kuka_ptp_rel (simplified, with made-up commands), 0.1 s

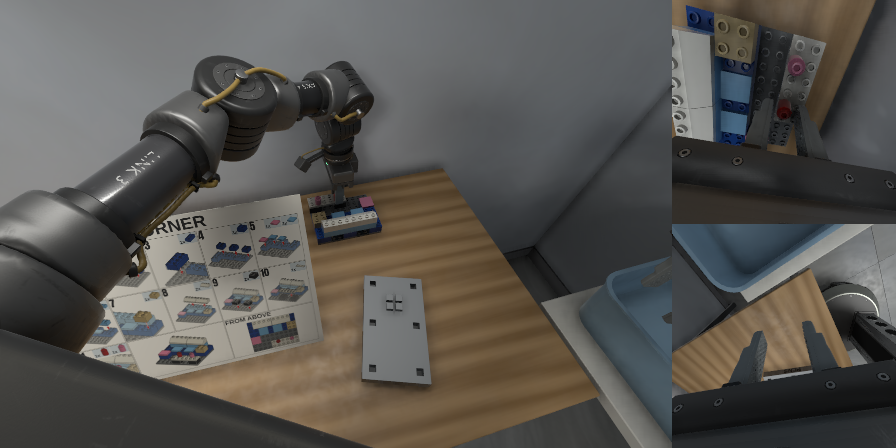R joints 126 53 -122 127 -76 15 57, 420 -359 242, 0 0 -100, -97 -22 0, 42. L joints 87 2 -118 41 -69 18 72, 662 160 52, 0 0 -100, 87 48 0, 25. Torso joints 715. Base. Head 15 52. Camera 123 19 644, 59 16 -79, 26 -97 0

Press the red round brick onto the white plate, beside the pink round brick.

L: PTP_REL {A1 0.13, A2 -0.03, A3 -0.01, A4 -0.07, A5 -0.12, A6 0.13, A7 -0.07}
